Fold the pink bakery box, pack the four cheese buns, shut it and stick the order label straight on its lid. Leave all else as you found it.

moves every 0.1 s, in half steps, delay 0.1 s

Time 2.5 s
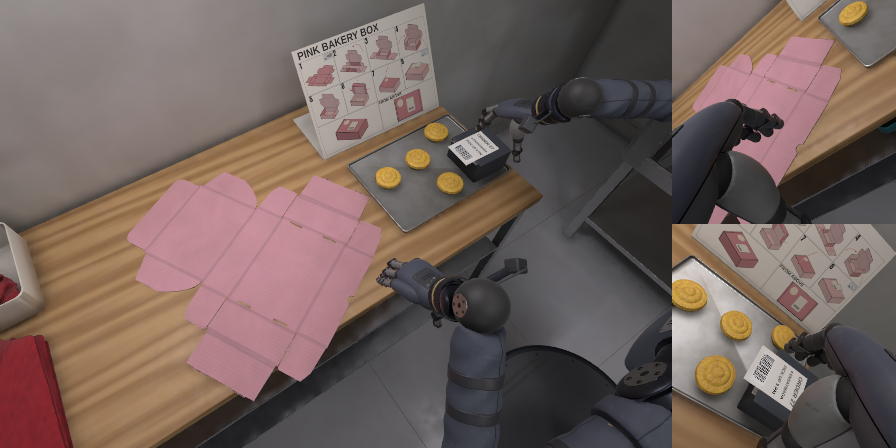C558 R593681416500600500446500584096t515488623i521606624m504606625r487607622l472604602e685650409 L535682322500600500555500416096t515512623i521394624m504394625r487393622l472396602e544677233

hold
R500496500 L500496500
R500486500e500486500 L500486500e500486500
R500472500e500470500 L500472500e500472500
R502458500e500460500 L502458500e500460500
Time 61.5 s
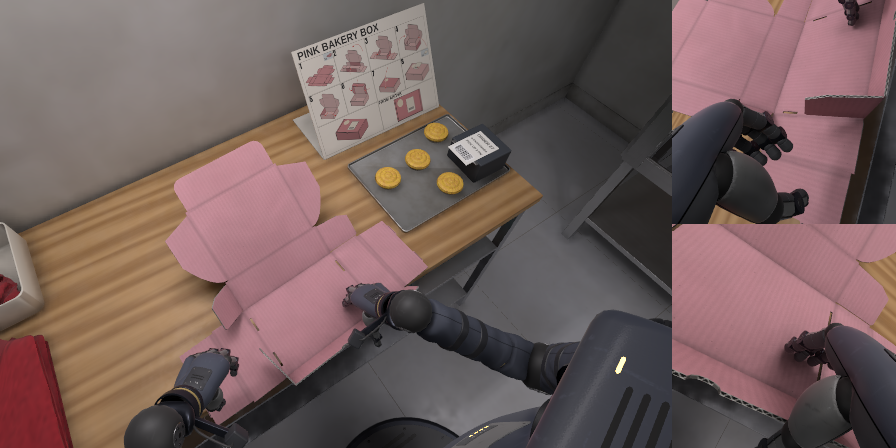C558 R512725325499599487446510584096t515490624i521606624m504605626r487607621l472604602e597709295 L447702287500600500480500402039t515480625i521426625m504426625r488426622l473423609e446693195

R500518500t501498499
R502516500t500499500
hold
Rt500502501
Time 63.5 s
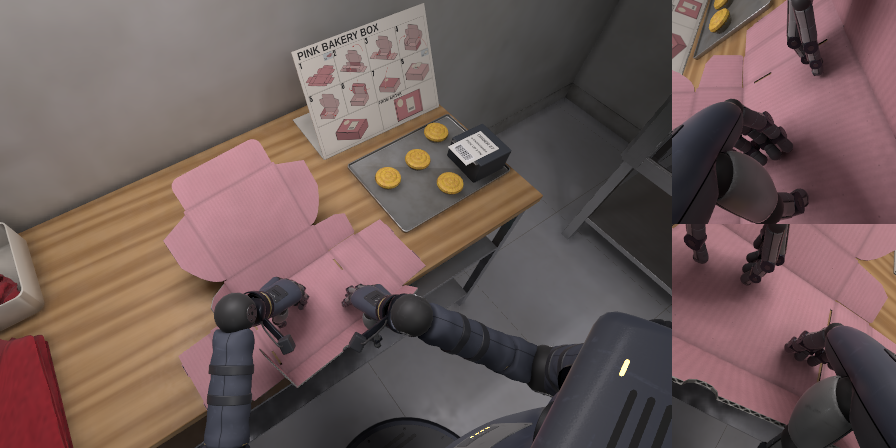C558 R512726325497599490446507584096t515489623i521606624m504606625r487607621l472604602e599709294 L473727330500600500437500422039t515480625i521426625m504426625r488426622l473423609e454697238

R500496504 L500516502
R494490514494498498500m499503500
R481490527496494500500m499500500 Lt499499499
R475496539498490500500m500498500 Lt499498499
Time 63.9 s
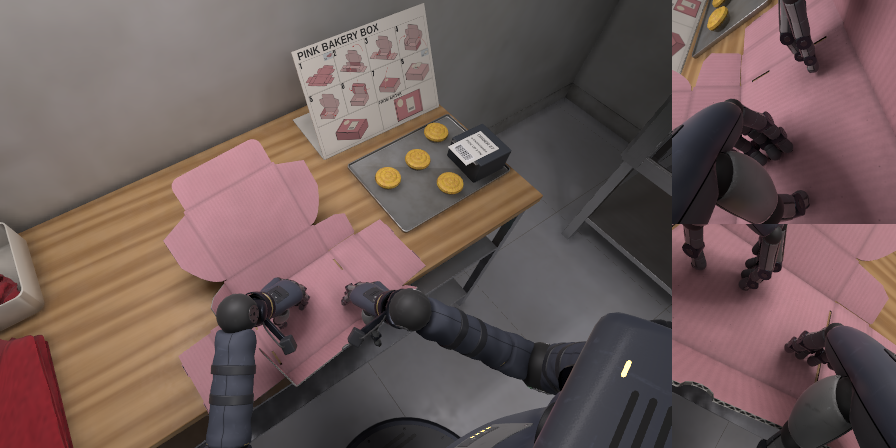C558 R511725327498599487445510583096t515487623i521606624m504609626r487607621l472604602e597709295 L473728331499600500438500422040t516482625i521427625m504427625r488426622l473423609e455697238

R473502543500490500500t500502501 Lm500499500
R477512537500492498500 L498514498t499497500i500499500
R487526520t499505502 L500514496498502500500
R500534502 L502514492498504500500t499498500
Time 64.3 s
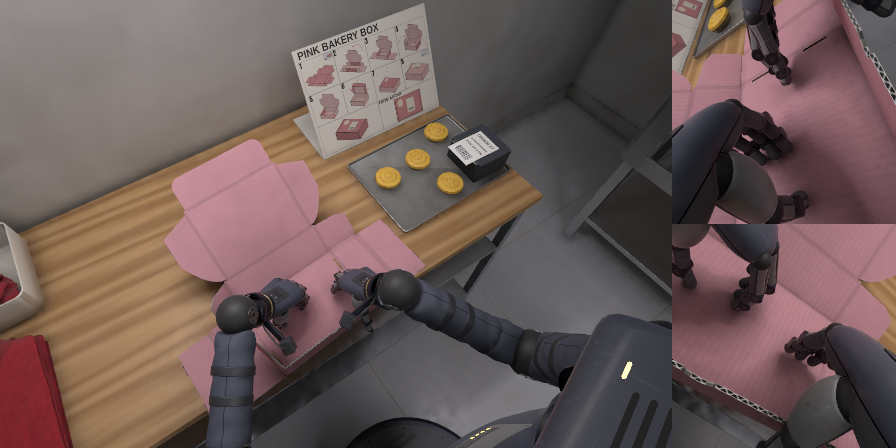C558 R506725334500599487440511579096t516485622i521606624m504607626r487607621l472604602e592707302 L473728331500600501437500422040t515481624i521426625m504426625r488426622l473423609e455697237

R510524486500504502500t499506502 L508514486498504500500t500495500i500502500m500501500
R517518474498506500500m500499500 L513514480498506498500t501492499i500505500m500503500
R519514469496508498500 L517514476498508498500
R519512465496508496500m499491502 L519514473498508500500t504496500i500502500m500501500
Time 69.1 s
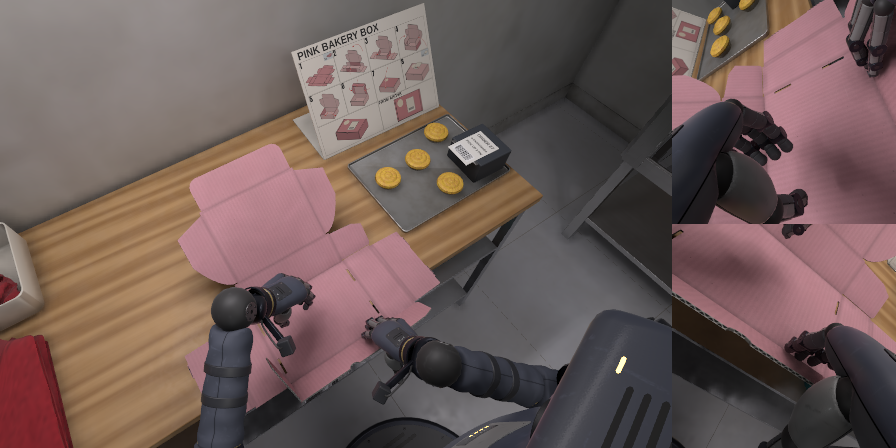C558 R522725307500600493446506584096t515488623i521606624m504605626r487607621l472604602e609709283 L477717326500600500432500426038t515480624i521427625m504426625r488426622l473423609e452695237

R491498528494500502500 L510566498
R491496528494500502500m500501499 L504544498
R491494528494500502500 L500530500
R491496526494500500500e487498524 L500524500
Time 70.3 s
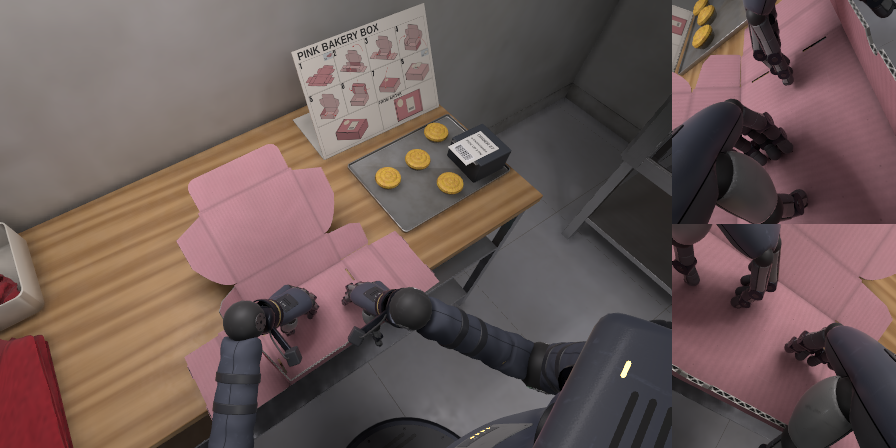C558 R512724327498599487446510584096t515486622i521606624m504607625r487607621l472604602e597709296 L478728326499600501432500427038t515480625i520428625m504426625r488426622l473423609e455698235

R500530504 L500492498i501496500
L498468500i501497500
L486446494500494500500i501500500
Rt499501500 L472436483500486498500i500502500
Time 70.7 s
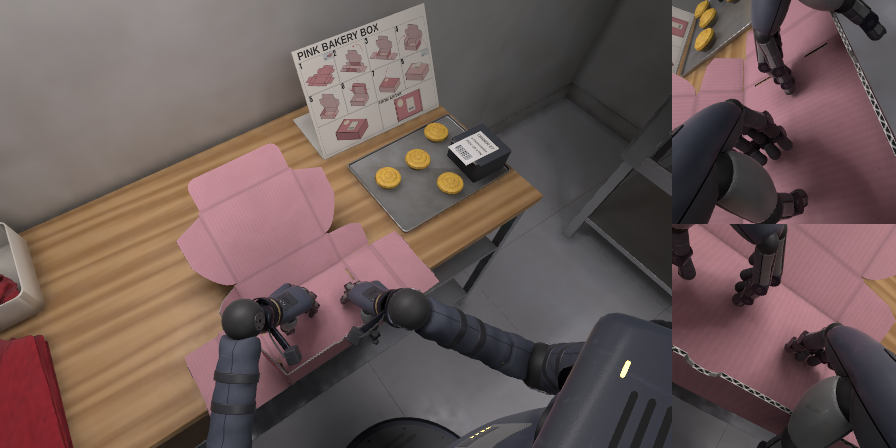C558 R511726327497599488446509584096t516489623i521606624m504605625r487607621l472604602e598709295 L478723325499600500432500427040t515480625i521424626m504426625r488426622l473423609e454697235

Rt499501500m500502501 L457430467500476498500
Rt499502500 L443428454500470500500e475492461
Rt499502500m500503501 L436438446498468500500m500501500
Rt499502500 L434452440498468500500
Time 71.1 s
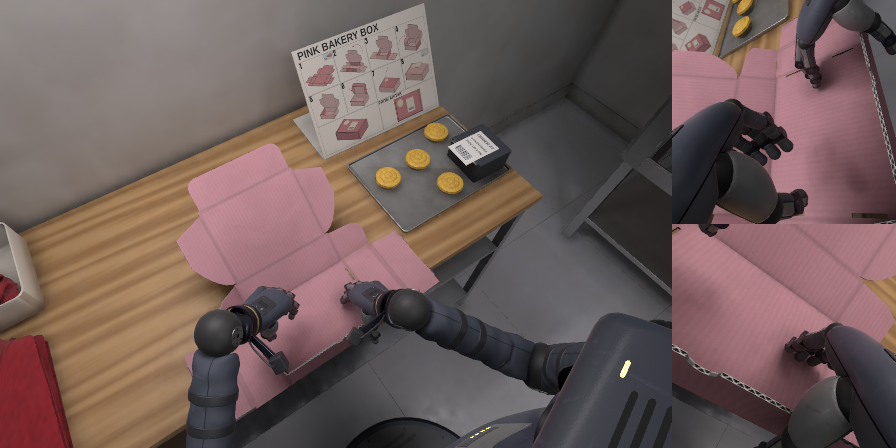C558 R511726327497599489446508584096t516491623i521606624m504605625r487607621l472604602e598709295 L466706315500600501449500414039t515480625i521426626m504426625r488426622l473423609e447695227

Rt500502501 L432472432498468500500
Rm500504500 L430490422498470500500
L430500418500472500500e493492402
Rm500504500 L432502420500476500500e499490406
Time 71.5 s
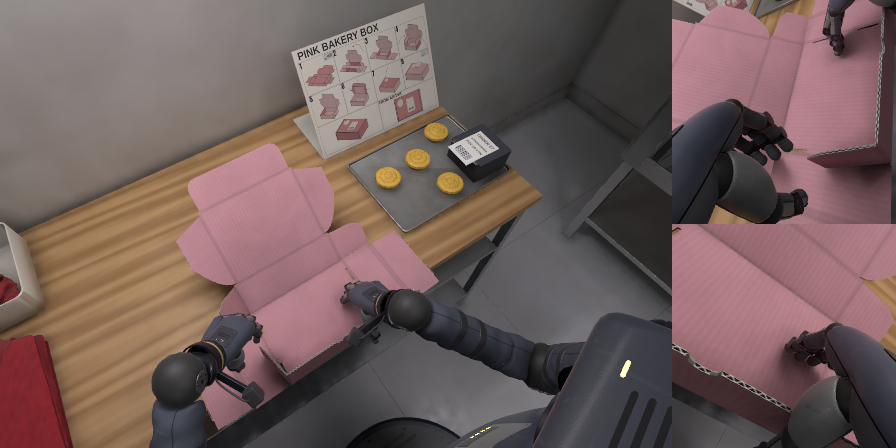C558 R511726327497599489446508584096t515491623i521606624m504605625r487607621l472604602e598709295 L453702301500600500468500405038t515480625i521426626m504427625r488426622l473423609e444693213

L455502451498484500500e500490440
Rt500501500m500504500 L482502485
L498502504
hold
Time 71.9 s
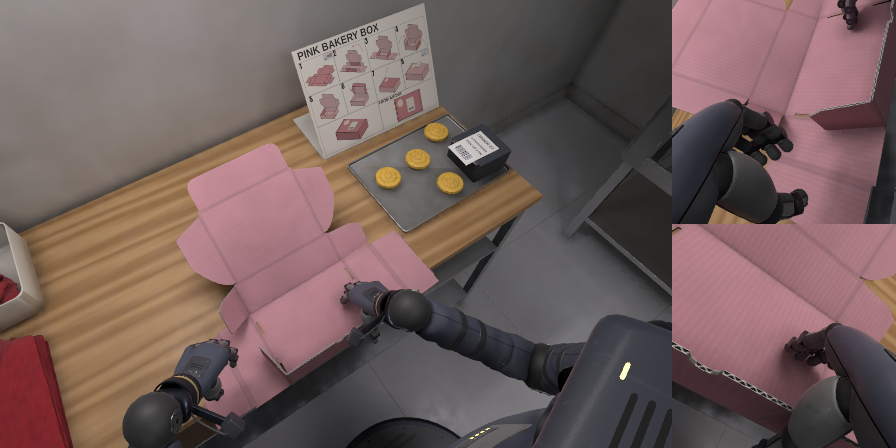C558 R511726327497599489446508584096t515492623i521606624m504606625r487607621l472604602e598709295 L446703291500600500477500403038t515480625i521426626m504427625r488426622l473423609e444691200

hold
hold
Rm500504500
L498504504
hold
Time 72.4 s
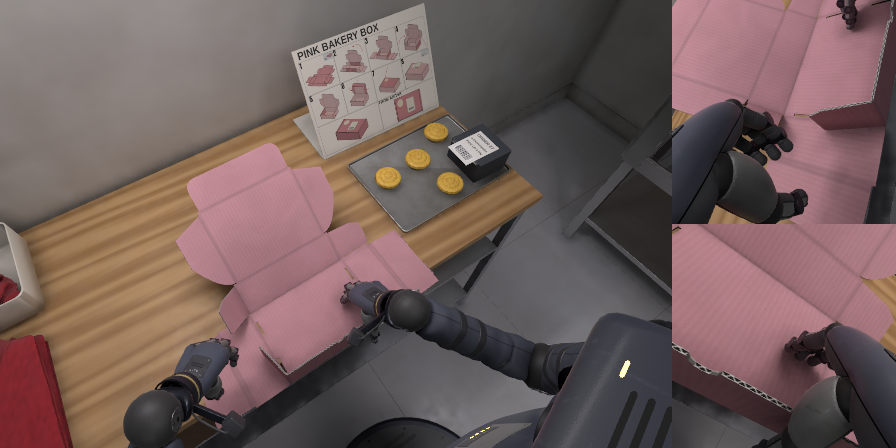C558 R511726327497599489446508584096t515492623i521606624m504606625r487607621l472604602e598709295 L446703292500600500477500403038t515480625i521426626m504427625r488426622l473423609e444691200

hold
L500502504
hold
hold
L518516515500476500500
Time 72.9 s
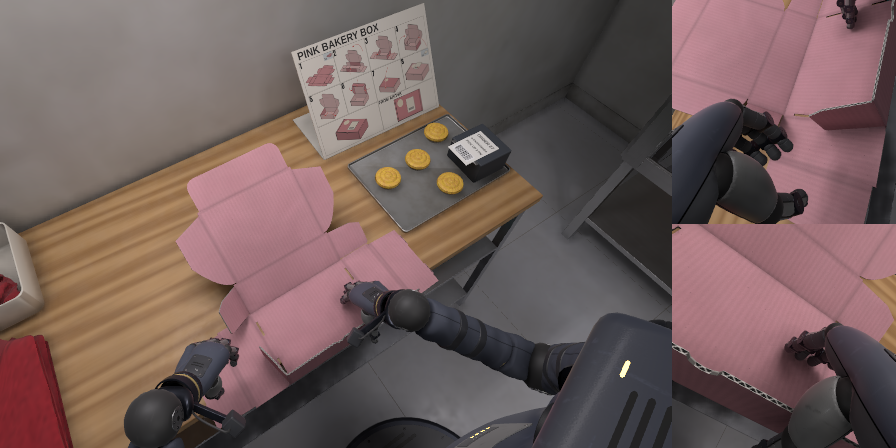C558 R511726327497599489446508584096t515492623i521606624m504607625r487607621l472604602e598709295 L446703292500600500477500403038t515480625i521426626m504427625r488426622l473423609e444691200

L537530525500450500500
L547536531500442500500
Rt501500500 L543538531500442500500
L531552529500444500500e577548524
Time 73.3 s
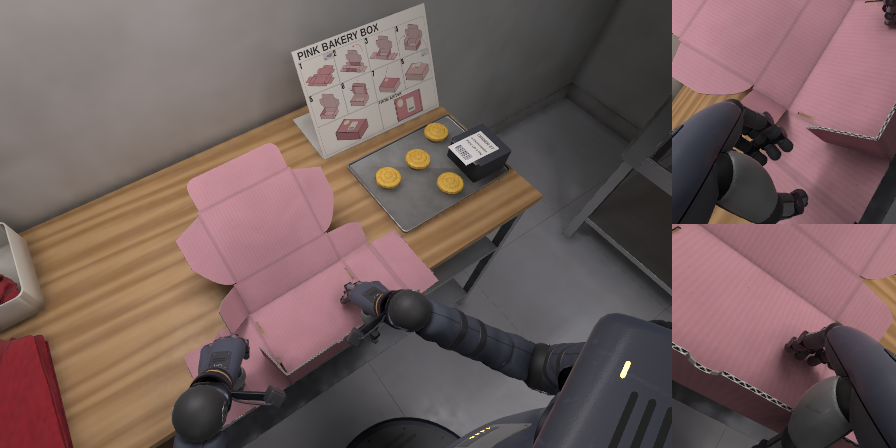C558 R511726327497599489446508584096t515492623i521606624m504607625r487607621l472604602e598709295 L454709297500600500511500401038t515480625i521426626m504427625r488426622l473423609e451698203

L521564531500448500500
L525552545502466500500
L534530559506488500500
L550514559510502498500
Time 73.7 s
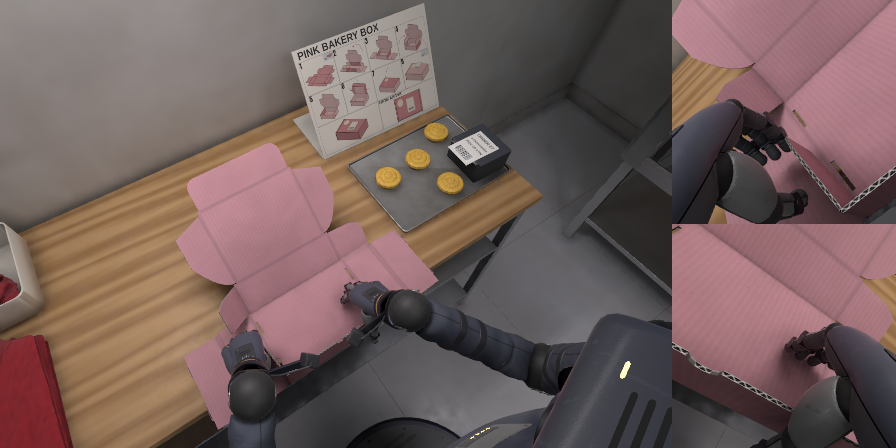C558 R511726327497599489446508584096t516492623i521606624m504607625r487607621l472604602e598709295 L460720305500600501541501409038t515480625i521426626m504427625r488426622l473423609e466706209

L565504548510508496500
Rt499500500 L577500526510512496500
L578492508510512498500
L538464503504514498500
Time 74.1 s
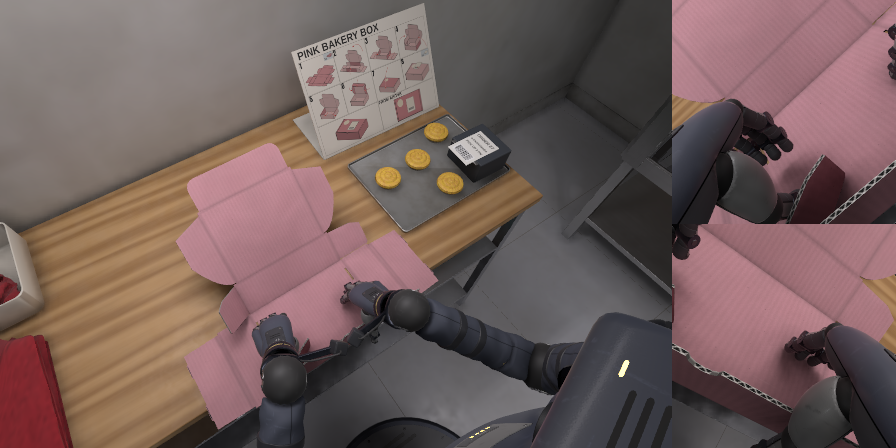C558 R511726327497599489446508584096t516492623i521606624m504607625r487607621l472604602e598709295 L477720313503600510534508406038t514480625i521426626m504427625r488426622l473423609e475709214

L492432508496518500500t501501499
Rm499502501 L458432499494522502500
L444450482494526502500
L435472462494530502500
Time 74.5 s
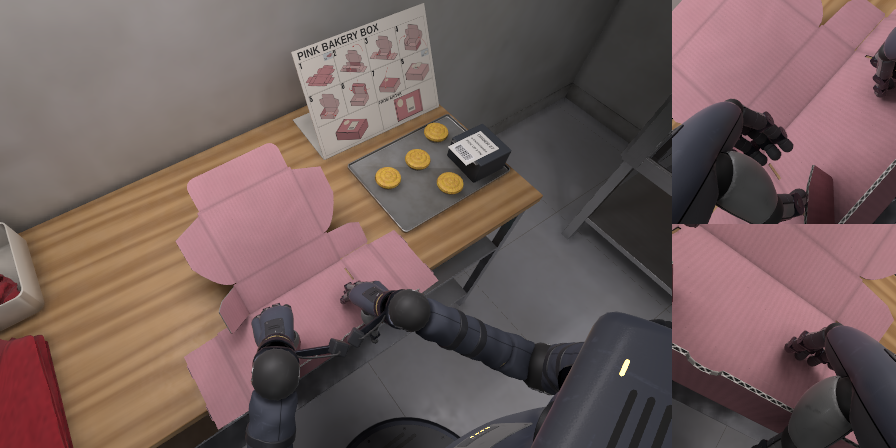C558 R511726327497599489446507584096t516492623i521606624m504606626r487607621l472604602e598709295 L471707311503600506518505402039t515480624i521426626m504427625r488426622l473423609e465706220

L427484450494532504500t500500501
L424492446496534504500
L424494446496534504500
L424494446496534504500
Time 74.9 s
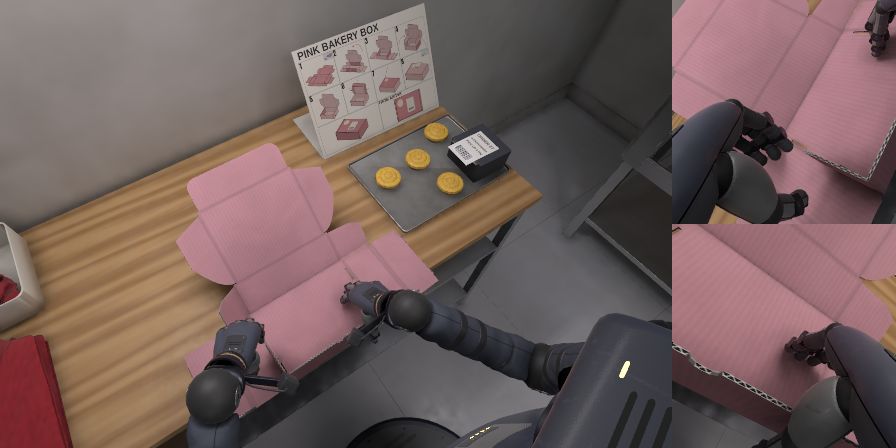C558 R511726327497599489446507584096t515492623i521606624m504606626r487607621l472604602e598709295 L455704299501600502493502400039t515480625i521426626m504427625r488426622l473423609e451698208

Rm500503500 L429494450496532502500e459462451
L457496471496520500500
L486500492498506500500
hold
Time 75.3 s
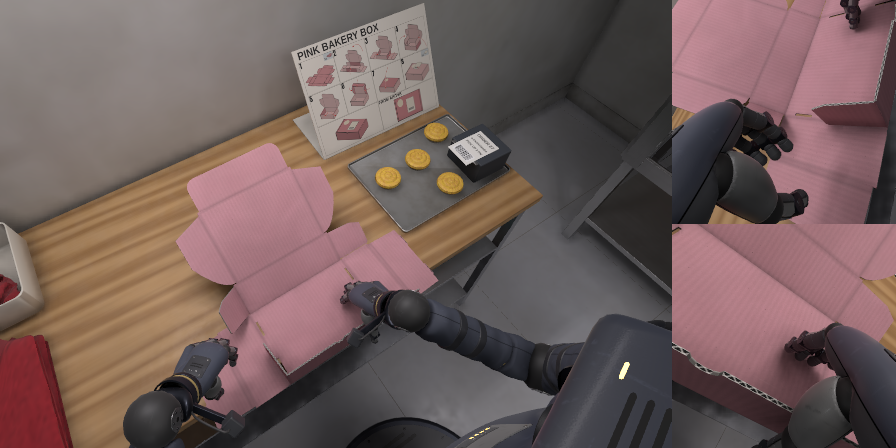C558 R511726327497599489446507584096t515492623i521606624m504606626r487607621l472604602e598709295 L446703292500600501478501402039t515480625i521426626m504427625r488426622l473423609e445693201

Rm500503500
hold
hold
Rt501500500 L503520468510510498500t500504500i500496500m500495500r500496500l500496500
L508540432520520497500t500505500i500495500m500494500r500495500l500495500
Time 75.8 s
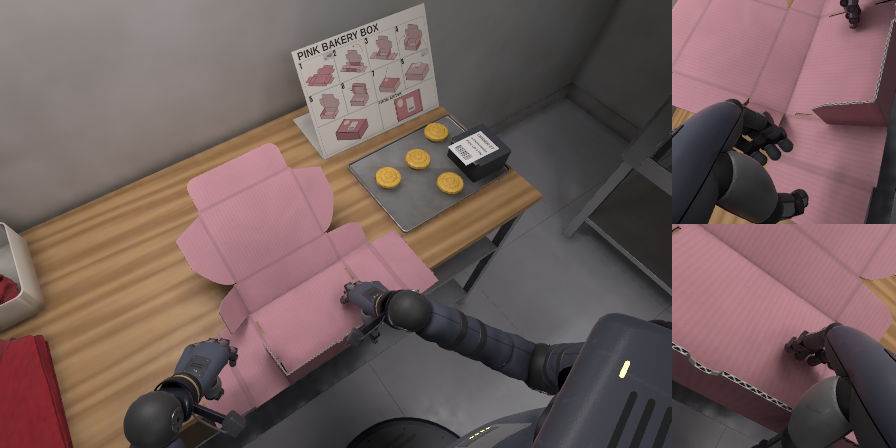C558 R511726327497599489446507584096t515492623i521606624m504606625r487607621l472604602e598709295 L446703292500600500479500402039t515480625i521426626m504427625r488426622l473423609e445693201

Rm499504500 L511546414526524497500m500495500e570496372
L510546416526524497500e581494388
L510554424526522495500e589494407
L508564430528518495500e590496427
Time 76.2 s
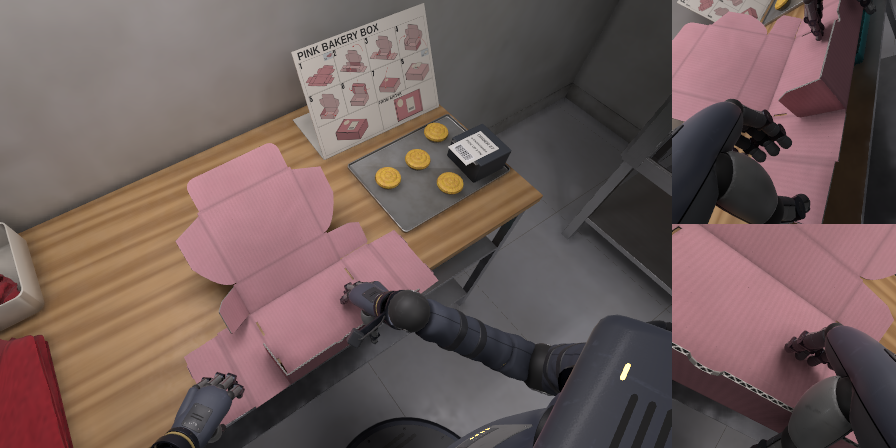C558 R511726327497599489446508584096t516492623i521606624m504607625r487607621l472604602e598709295 L449713274505598520461521410049t515485625i521421626m504421625r487421622l473419609e464692172

Rt499500500 L504576434530514493500e592502447
L502584442530510491500e585508472
L501592458530506491500
L501598476528504493500
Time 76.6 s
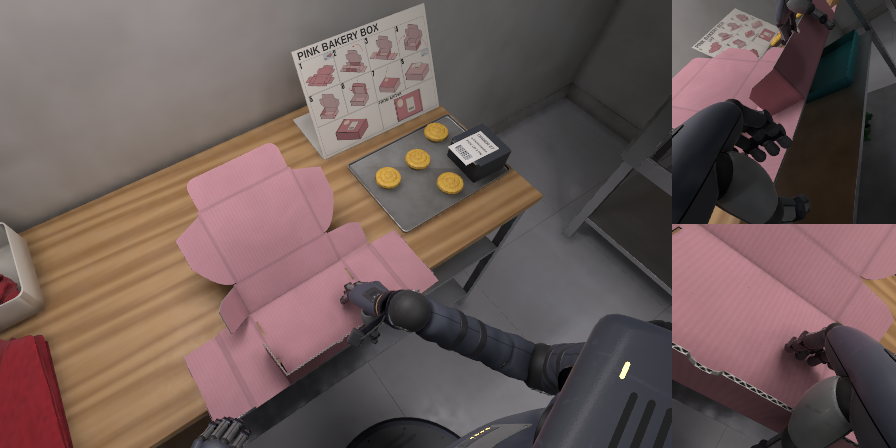C558 R511726327497599489446508584096t516492623i521606624m504607625r487607621l472604602e598709295 L450729261513590542456543421049t515485625i521421626m504421625r487421622l473419609e482694165

Rm500502500 L500602494524500493500
L498596510520498493500
L491570532514500494500
L482538552506500498500
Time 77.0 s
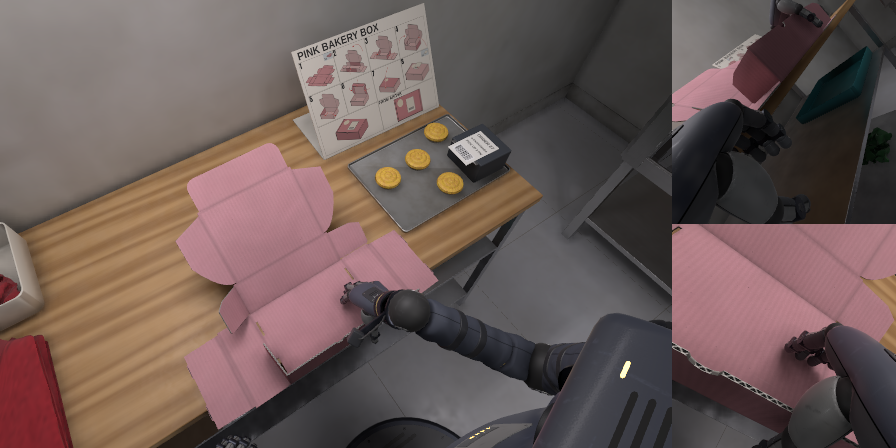C558 R511726327497599489446508584096t515492623i521606624m504607625r487607621l472604602e598709295 L450749261518580557460559430049t515485625i521421626m504421625r487421622l473419609e486701175

L478516563
L478498561
L485464540
L494432514498500502500
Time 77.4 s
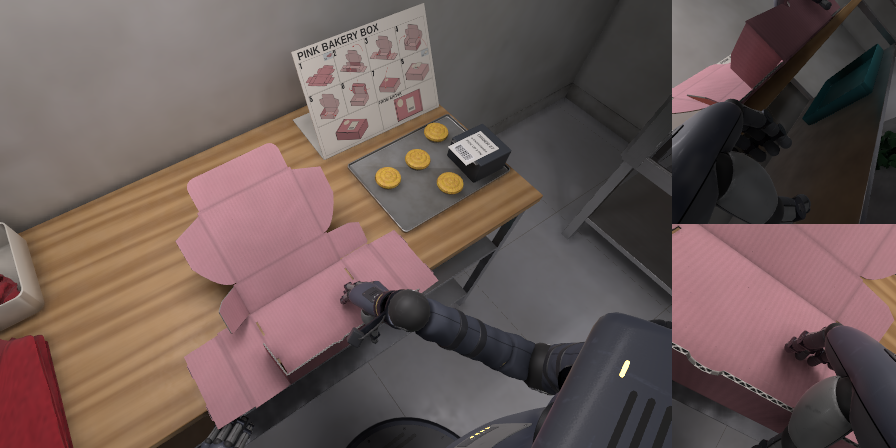C558 R511726327497599489446508584096t515492623i521606624m504608625r487607621l472604602e598709295 L446751273518579559460560431049t515485625i521421626m504421625r488421622l473419609e481704182

R504514498m500501501 L500416502496500502500
Rm500500501 L502412502496500502500
Rm500499502 L508408508494500504500
Rm500498502 L516408514490500506500
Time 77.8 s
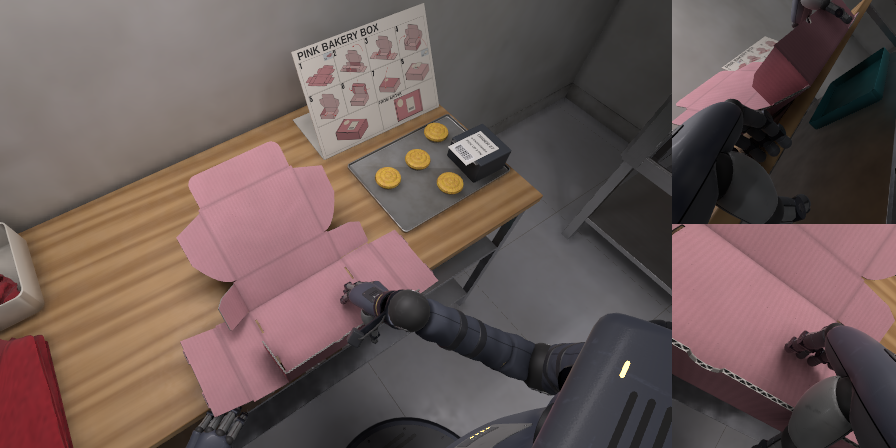C558 R511726327497599489446507584096t516492623i521606624m504609624r487607621l472604602e598709295 L446735273517581557459558430048t515485625i521421626m504422625r488421622l473419609e480701177

L525410521488502506500
Rm500496502 L535414525486506506500
Rm500495502 L541422531484506506500
Rm501493502 L533434529482506505500m500498500
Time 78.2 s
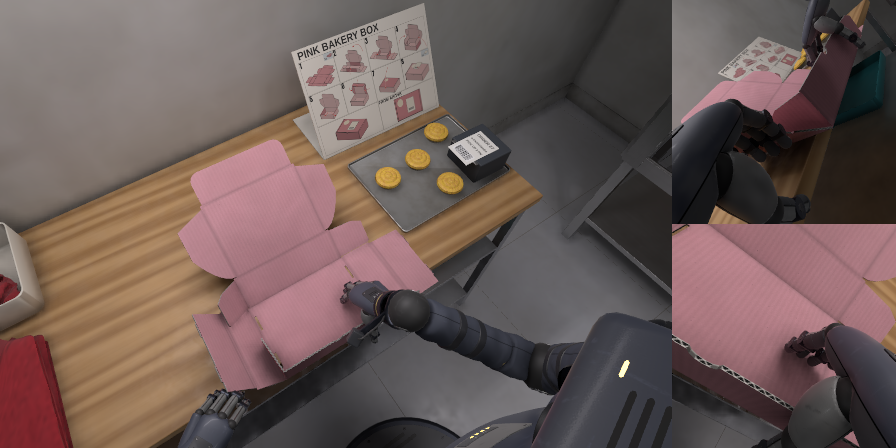C558 R511726327497599490446507584096t516492623i521606624m503611625r487607621l472604602e598709295 L451716277514586549455550426048t515485625i521421626m504422625r488421622l473419609e473697173

L490472500486506504500
Rm501491501 L443510468492506504500
Rm501490501 L419530454492510502500
Rm501489502 L415530458492516502500r500499500
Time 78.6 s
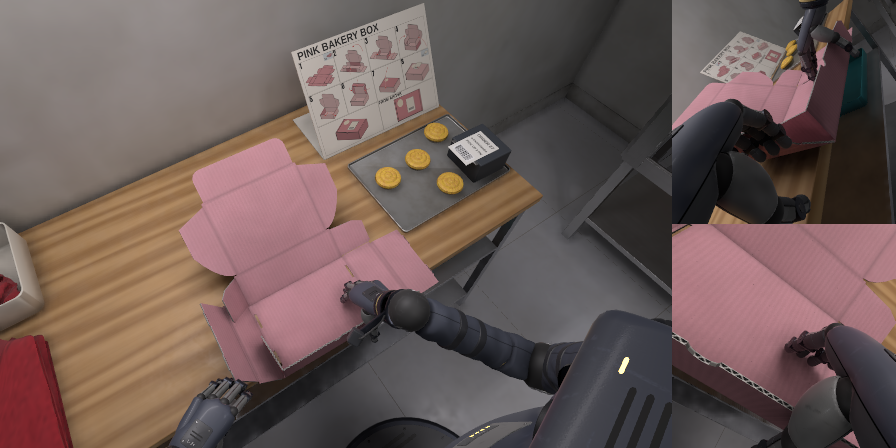C558 R511727328497599490446507584096t516492623i521606624m504611625r487607621l472604602e598709295 L447710275513591538449539424050t515485625i521421626m504420625r488421622l473418609e461691173

Rm501489502 L426522490492522502500m500501500
Rm501489502 L441514524490528502500
Rm501489502 L451510547488532502500
Rm500489502 L458506555490532500500
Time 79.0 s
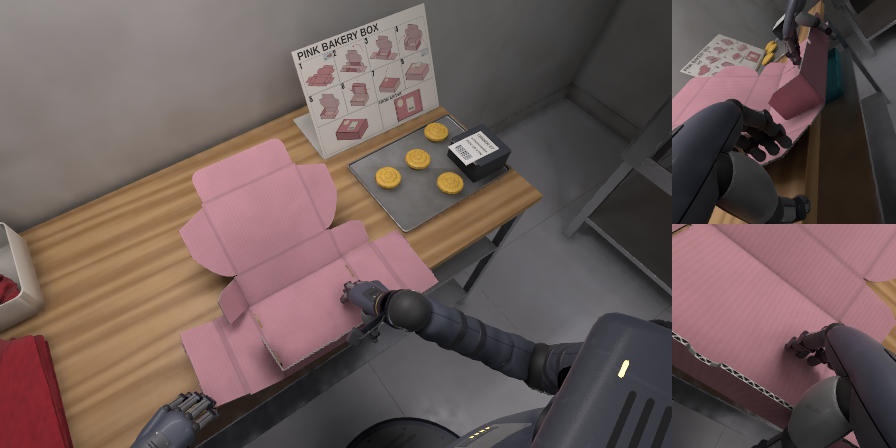C558 R511727328497599490446507584096t516492623i521606624m504609624r487607621l472604602e598709295 L433714274518594529435534432049t515485625i521421626m504421625r487420622l473418609e446687184

Rm500489502 L490500560492528500500
Rm500489503 L526492561494522500500
Rm500489503 L552476558496516500500
Rm500489503 L561462552496510498500
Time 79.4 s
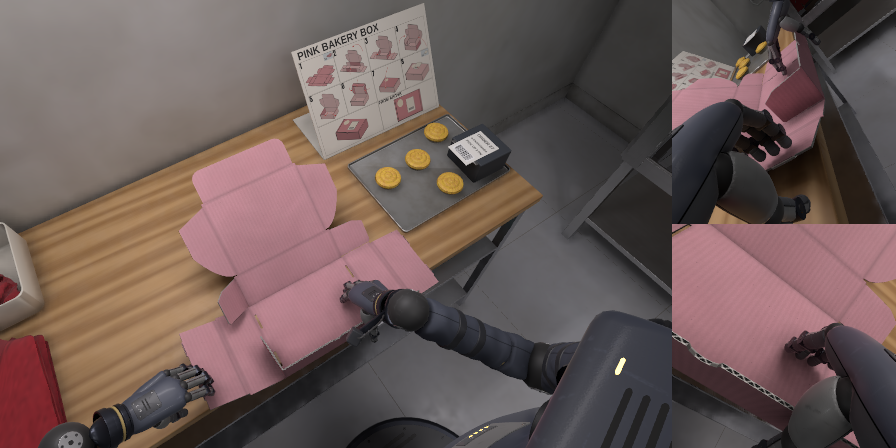C558 R511726328497599490446507584096t516492623i521606624m504607625r487607621l472604602e598709295 L433714286524595520423531444049t515485625i521421626m504421625r487420622l473418609e438687200

L563456546498506498500
Rm500489502 L561454542498504500500
Rm500489502 L563458542498502502500
Rm501489502 L565466546498502504500t500486500
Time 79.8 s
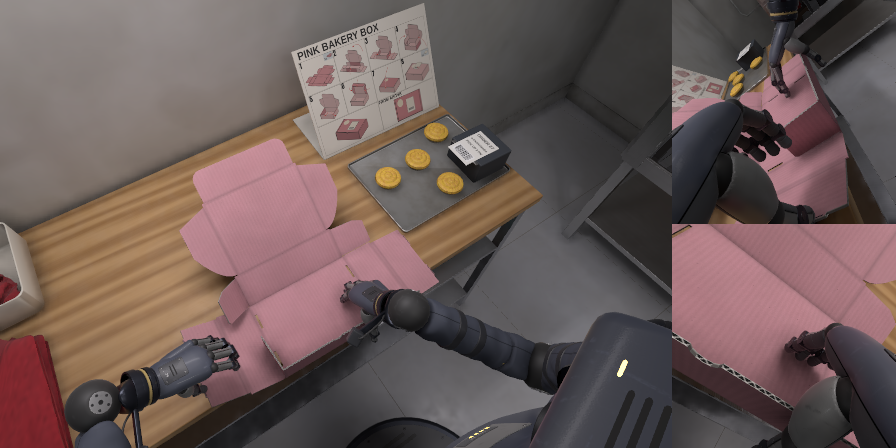C558 R511726328497599490446507584096t515492623i521606624m503607625r487607621l472604602e598709295 L444705294524596517421529446061t515497625i521421626m504421625r487420622l473418609e438687206

Rt501500500 L565478546496502508500t500482499
Rm502491502 L561488544494500510500t500485499
L553500538492498512500t500498500
L549514533490500514500t500503501
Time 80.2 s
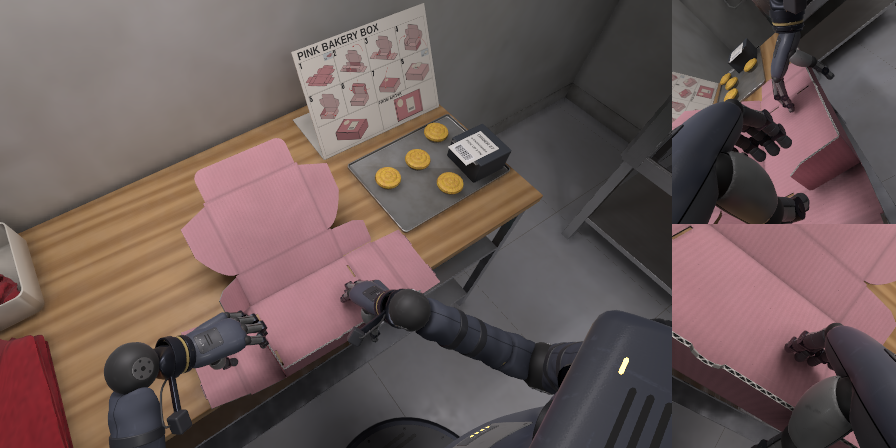C558 R511726328497599490446507584096t516492623i521606624m504605626r487607621l472604602e598709295 L459699304517598511418520446045t515482624i521421626m504421625r487420622l473418609e438688218

Rm501492501 L541526529490500516500
L533532523492500514500t500502500
Rm501493501 L520522513496500508500
hold
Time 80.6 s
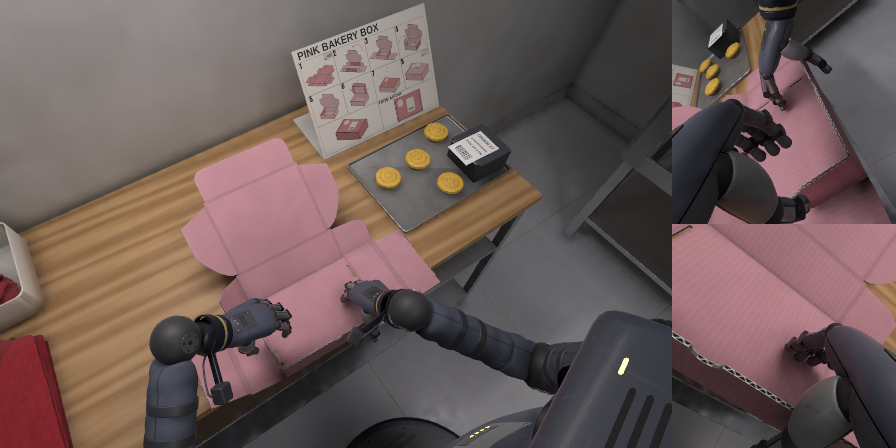C558 R511726328497599490446507584096t516492623i521606624m504604625r487607621l472604602e598709295 L467705309506600504417507445049t515485625i521421626m504421625r487420622l473418609e439689225

Rm501494502
Rt499500500
Rm501494502 L498502502
Rm501495502
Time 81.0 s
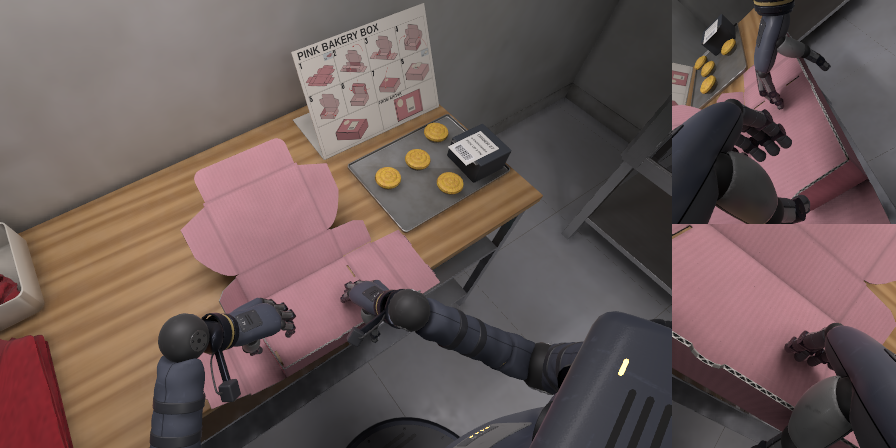C558 R511726328497599490446507584096t516491623i521606624m504605625r487607621l472604602e598709295 L467705309506600504417507445049t515485624i521421626m504421625r487420622l473418609e439689225

hold
hold
hold
Rm501496501
hold
hold
Rm501497501
hold
hold
hold
Rm500497502
Rm500498502
hold
hold
Rm501498501
hold
hold
Rm501499501
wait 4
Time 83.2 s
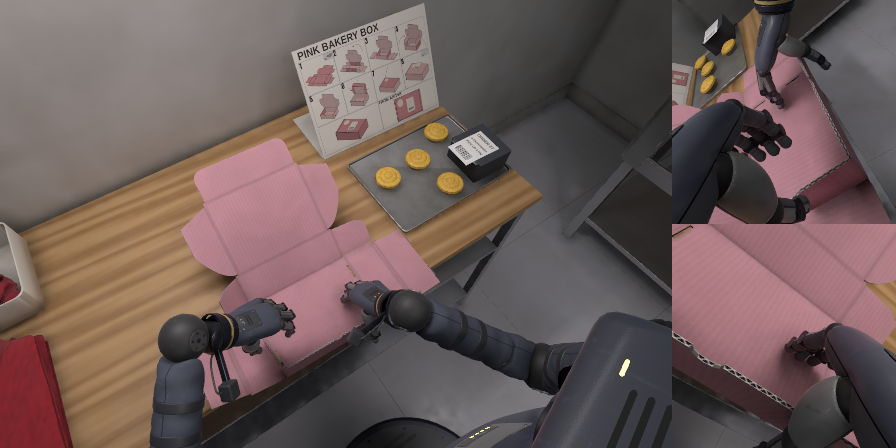C558 R511726328497599490446507584096t515491623i521606624m504606625r487607621l472604602e598709295 L467705309506600504417507445049t515485624i521421626m504421625r487420622l473418609e439689225

Rm501499501 L458492491504504494500e492496488
L417482478508508486500e483486473
L399490463510506484500
Rm501500501 L403502453512500484500
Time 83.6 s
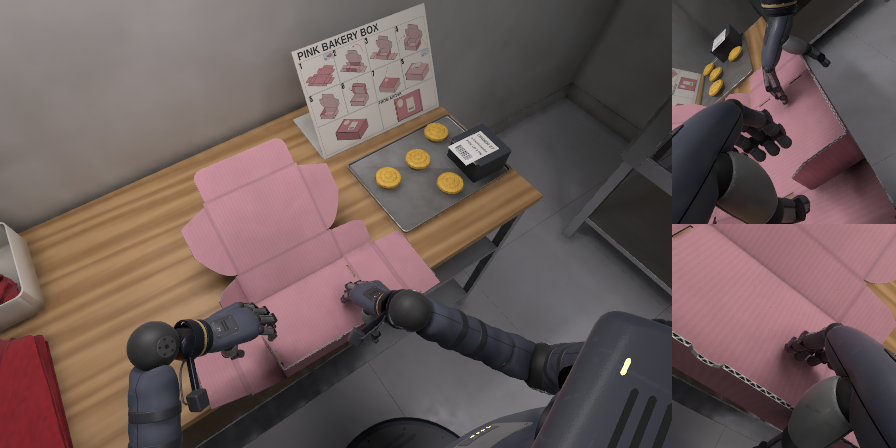C558 R511726328497599490446507584096t515491623i521606624m504606625r487607621l472604602e598709295 L453703305514599509416516449049t515485624i521421626m504421625r487420622l473418609e437686219

L407510447512496484500
Rt500501500 L408512445512496484500
L410514445512496484500
L411520447512496484500
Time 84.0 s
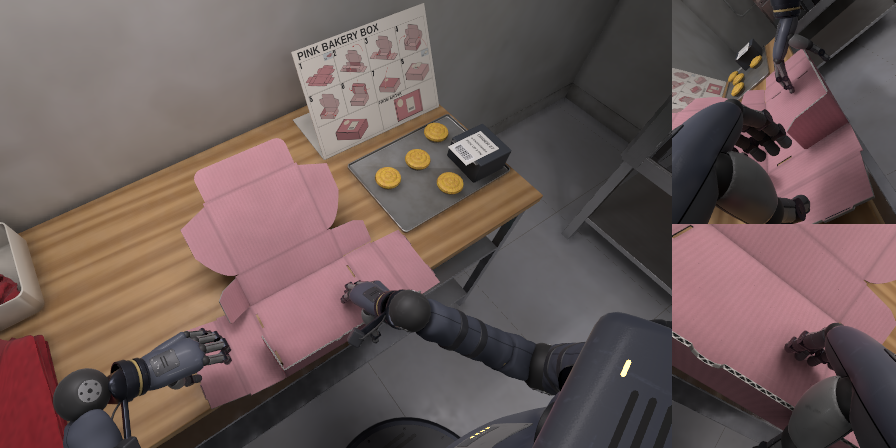C558 R512726327497599490446507584096t516492623i521606624m504606625r487607621l472604602e598709295 L434705293525595520420532449049t515485624i521421626m504421625r487420622l473418609e435684207

Rm501500500 L421540456510494484500
L437562464508496486500
L465580481506498490500
L492582498504498492500
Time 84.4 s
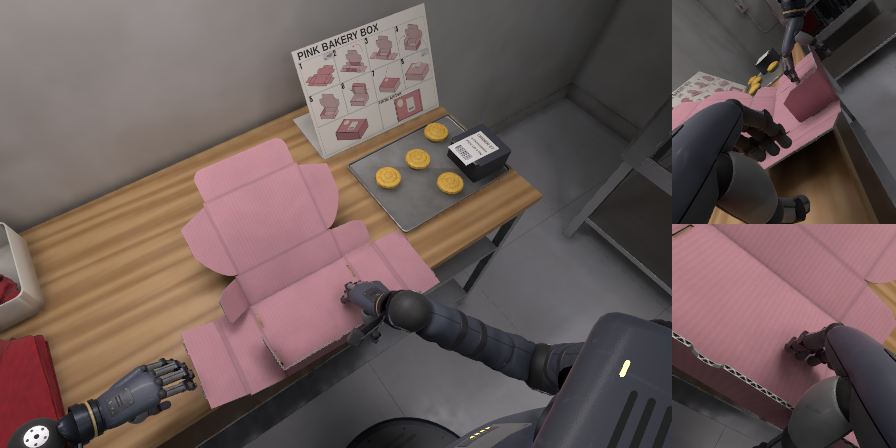C558 R512726327497599490446507584096t515491623i521606624m504607625r487607621l472604602e598709295 L421716285534590528426544449049t515485624i521421626m504421625r487420622l473418609e436685205

Rm501499501 L520550517
L535508529498502502500
L547476535492506510500
Rm502499502 L557460542488508514500m500495501
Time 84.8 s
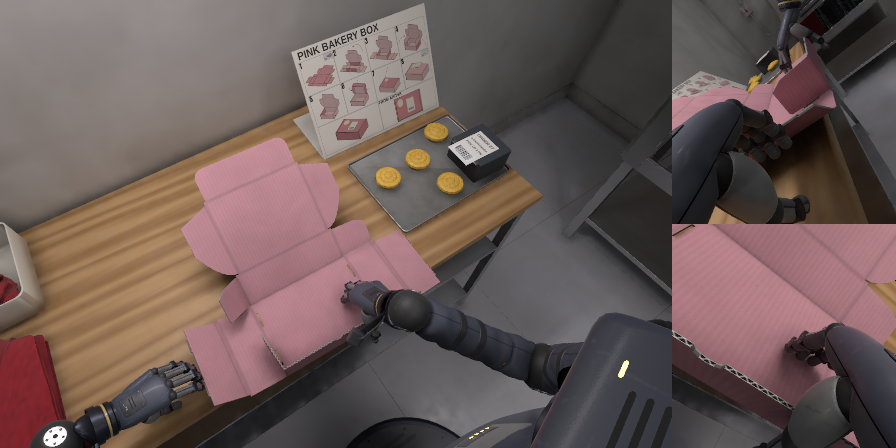C558 R511726327497599490446507584096t515491623i521606624m503607625r487607621l472604602e598709295 L426720289534590527425543450047t515485624i521422626m504425625r487420622l473418609e438688207

L563450546486508514500m499494501
Rm502498502 L563448546486506514500m499494501
Rt501501500 L563448544490506510500m499495501
L563450542494504506500
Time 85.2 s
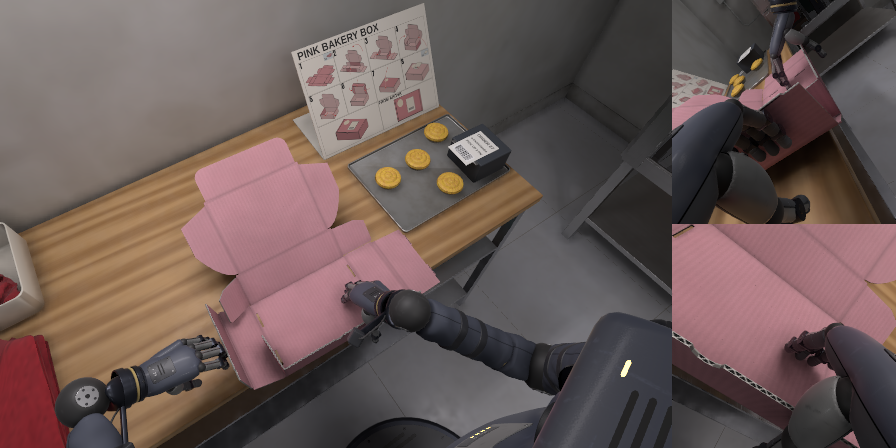C558 R512726328497599490446507584096t516492623i521606624m504607625r487607621l472604602e598709295 L439709297527595517419532451050t515485624i521421626m504420626r487420622l473418609e437687212

L563454540496502506500m500498500
L561458540496502508500m500499500
L559468538494502510500
L557480536492500512500
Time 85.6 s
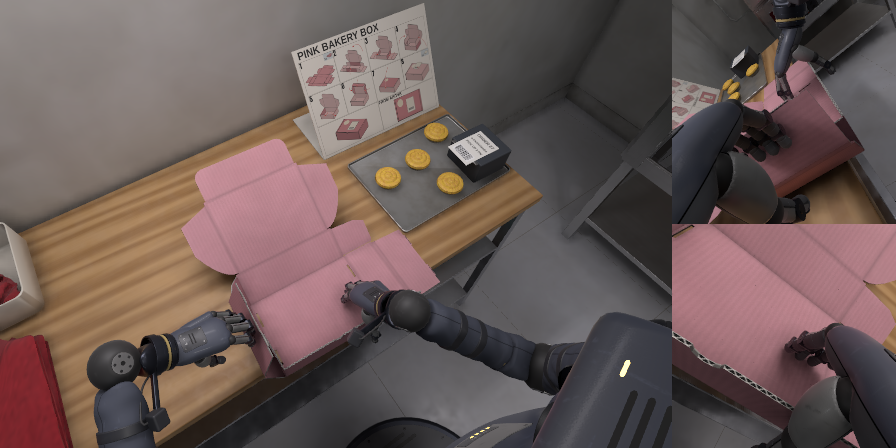C558 R512726328497599490446507584096t516492623i521606624m504607625r487607621l472604602e598709295 L452700305521597513416525451050t515485624i521421626m504420626r487420622l473418609e437687220

L557498536492500514500m500499500
L553514534492500516500
L545528529492500516500
Rt499500501 L533536523492500516500
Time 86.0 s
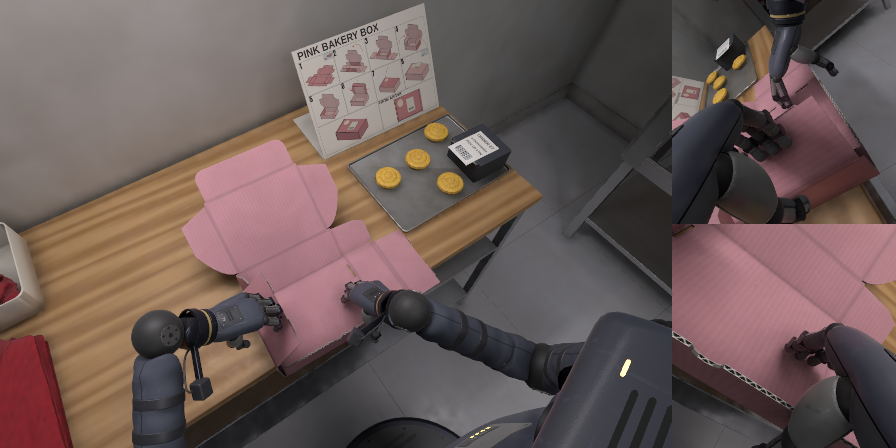C558 R512726328497599490446507584096t516492623i521606624m504607625r487607621l472604602e598709295 L462701311511599507415514450050t515485624i521422626m504420625r487420622l473418609e438687226

L518526513494500510500i500499500m500501500
Rm502497501
Li500497500
Rt500502500 L498506502i500496500m501500500
hold
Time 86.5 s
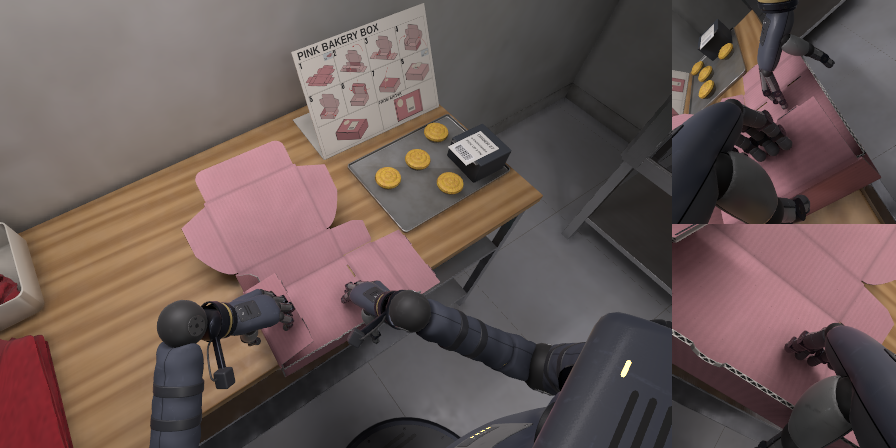C558 R512726328497599490446507584096t515491623i521606624m504607625r487607621l472604602e598709295 L466705313506600504414507449048t515485624i521423625m504421625r487420622l473418609e440687230

Li500496500
Rt500502500m501497501 Li500495500
hold
Rt500501501
hold
Li499496501m499501500
hold
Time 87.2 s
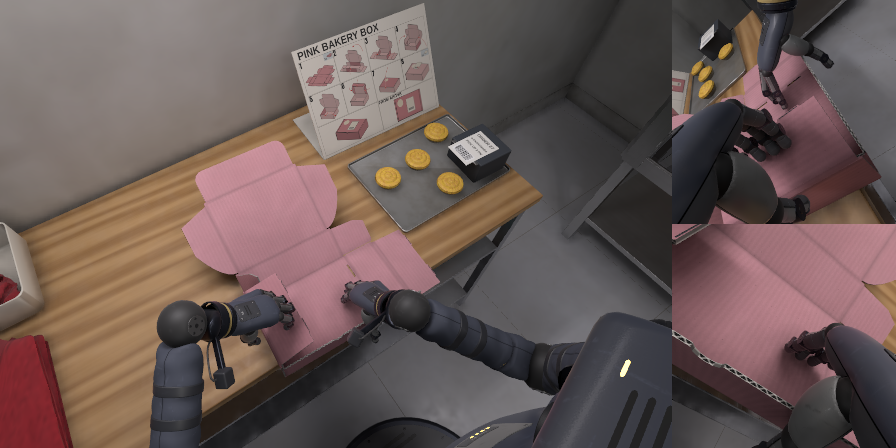C558 R512726328497599490446507584096t515491623i521606624m504607625r487607621l472604602e598709295 L466705313506600504414507449049t515485624i521422625m505421625r487420622l473418609e440687230

Rt500501500m502496502 Li500495501
hold
hold
Lm500499500
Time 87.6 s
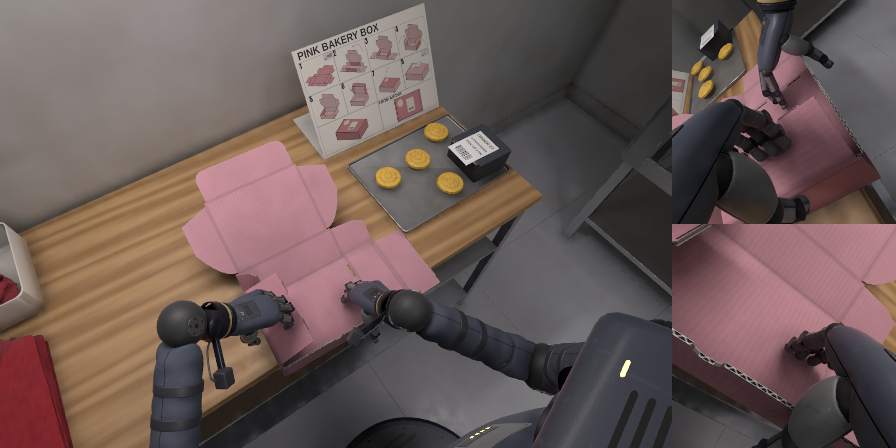C558 R512726328497599490446507584096t516492623i521606624m504607625r487607621l472604602e598709295 L466705313506600504414507449049t515485624i521421625m504421625r487420622l473418609e440687230

Rm502496501
hold
hold
hold
Rm501496502
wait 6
R506486490
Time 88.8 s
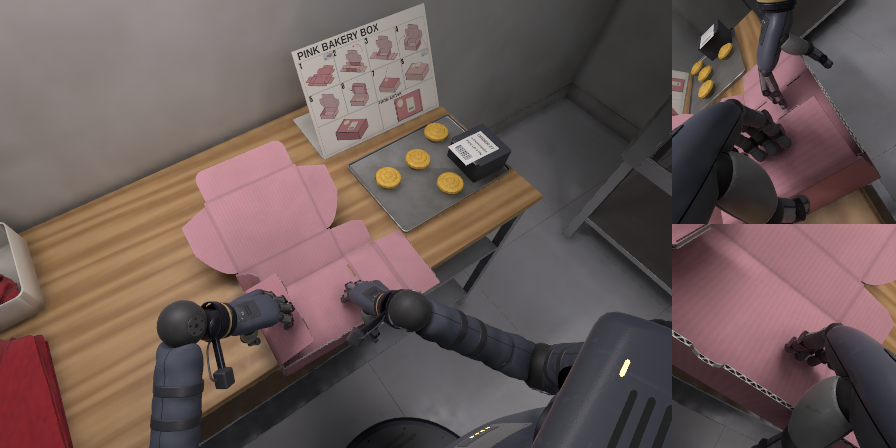C558 R512726328497599490446507584096t516492623i521606624m504606625r487607621l472604602e598709295 L466705313506600504414507449049t515485624i521421626m504421625r487420622l473418609e440687230

R510456490
R510424512500498498500t500499499m500500499
R507412534506498498500t500497500m499503499
R487418548510496500500t500496500 Li500499500
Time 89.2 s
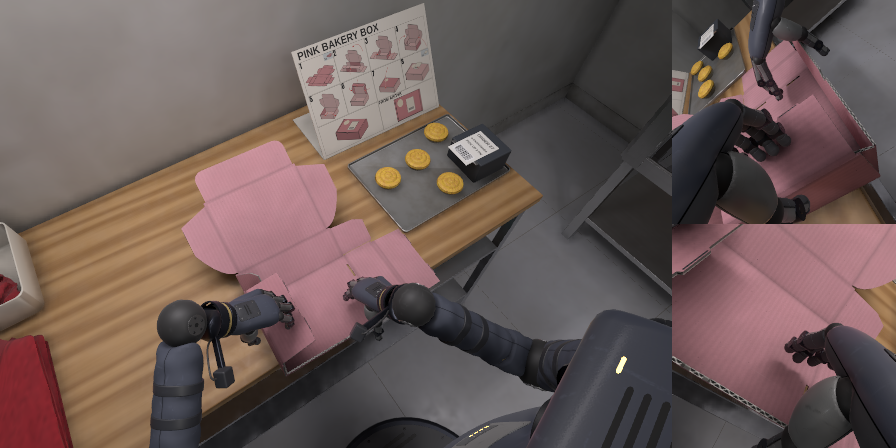C558 R513715329498599490446508584096t516492623i521606624m505603626r487607621l472604602e593707301 L466705313506600504414507449051t515485624i521419626m504421625r487420622l473418609e440688230

R460434553512494504500e456470575
R438448558514492506500t500499500e462462581
R428456560516490508500e458464563 Li500500499
R424458560518490511500e460462557
